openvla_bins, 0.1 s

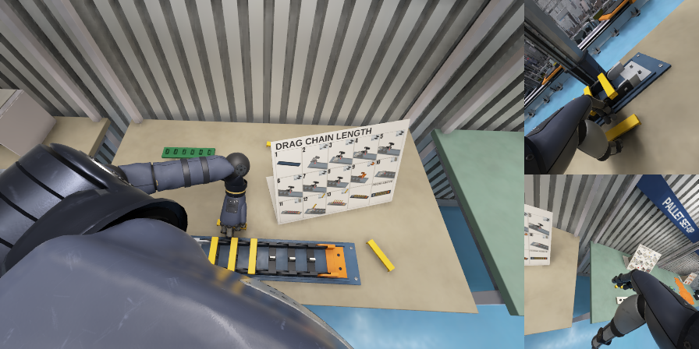R 582 152 293, 0 51 86, 55 -72 43, 96, tips 15 -12 123, 21 106 124, 4 106 125, -13 107 122, -28 104 102. L -101 161 746, 0 51 86, 15 -85 50, 35, tips 15 -22 124, 24 -72 125, 7 -72 125, -10 -40 66, -21 -39 60. Base. Camera 752, 0 -51 -86

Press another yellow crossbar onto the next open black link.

128 128 128 128 128 128 255 128 128 128 128 128 128 128 128 128 128 128 128 128 128 128 128 129 130 128 128 128 94 128 128 128 128 128 128 128 128 128 128 128 128 128 128 128 128 128 128
